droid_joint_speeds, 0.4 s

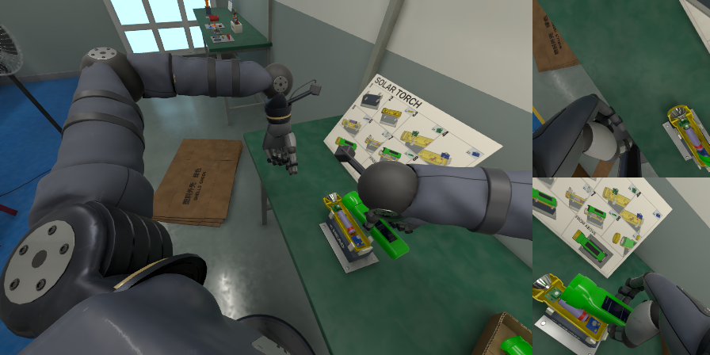R joints 106 12 -104 117 72 -99 133, 443 -19 141, -1 0 -100, 87 -49 0, 36, tips 15 20 124, 24 72 125, 6 72 125, -10 42 56, -22 41 51. L joints 110 58 -113 104 113 -80 100, 461 220 153, -39 -67 -63, -33 -54 78, 5, tips 15 -33 125, 16 -61 125, 6 -44 74, -10 -41 66, -21 -39 59. Torso joints 636. Base. Head 37 48. Camera 113 47 545, 53 40 -74, 60 -80 0

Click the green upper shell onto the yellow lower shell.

[-0.20, -0.42, -0.09, -0.55, -0.03, -0.01, 0.16, 0.77, 0.000, 0.000, 0.000, 0.000, 0.000, 0.000, 0.000, 0.000, 0.000, 0.000, 0.000, 0.000, 0.000, 0.000, 0.000, 0.01, 0.00, 0.00, 0.01, 0.00, 0.00, 0.02, 0.95, 0.000, 0.000, 0.000, 0.000, 0.000, 0.000, 0.000, 0.000, 0.000, 0.000, 0.000, 0.000, 0.000, 0.000, 0.000, -0.001, 0.000, 0.000, 0.000, 0.00, 0.00]
